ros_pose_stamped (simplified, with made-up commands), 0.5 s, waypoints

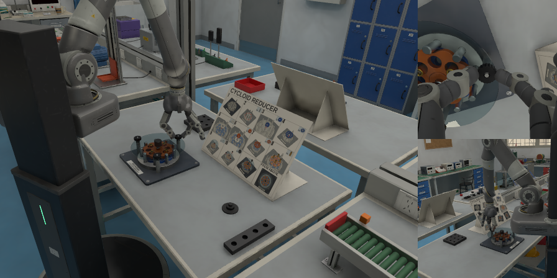R 356 -191 98, -1 0 -100, 64 -77 -1, 22, tips 0 -24 175, 30 97 176, 0 21 177, -30 95 176. Base. Camera -613 -852 722, 77 41 -48, 48 -88 2
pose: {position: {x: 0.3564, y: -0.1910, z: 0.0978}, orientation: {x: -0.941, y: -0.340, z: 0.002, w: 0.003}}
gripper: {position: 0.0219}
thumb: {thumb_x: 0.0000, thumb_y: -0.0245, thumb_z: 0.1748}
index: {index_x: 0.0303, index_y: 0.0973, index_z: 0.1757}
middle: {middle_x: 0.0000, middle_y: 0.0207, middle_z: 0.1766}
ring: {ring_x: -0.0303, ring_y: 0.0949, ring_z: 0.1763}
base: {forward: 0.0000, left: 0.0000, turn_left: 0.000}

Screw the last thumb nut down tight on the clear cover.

pose: {position: {x: 0.3567, y: -0.1903, z: 0.0975}, orientation: {x: -0.999, y: 0.037, z: -0.003, w: 0.003}}
gripper: {position: 0.0073}
thumb: {thumb_x: 0.0000, thumb_y: 0.0021, thumb_z: 0.1630}
index: {index_x: 0.0303, index_y: 0.0969, index_z: 0.1759}
middle: {middle_x: 0.0000, middle_y: -0.0169, middle_z: 0.1567}
ring: {ring_x: -0.0303, ring_y: 0.0955, ring_z: 0.1759}
base: {forward: 0.0004, left: 0.0000, turn_left: 0.001}
